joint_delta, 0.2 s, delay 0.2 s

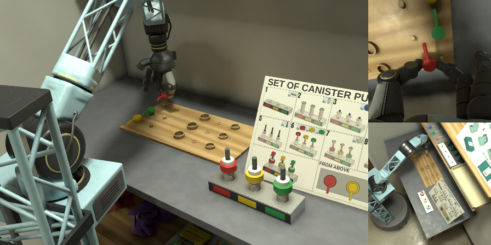R joints 18 44 32 93 -29 51 -31, 778 44 937, 0 -1 -100, 55 83 -1, 25, tips 0 -25 175, 30 103 173, 0 23 178, -30 101 174. Torso joints 503. Camera -602 -660 1637, 80 37 -48, 37 -92 -10

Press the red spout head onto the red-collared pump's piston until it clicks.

R594417517618526463446485t500523491i500494503m500463483r500493502
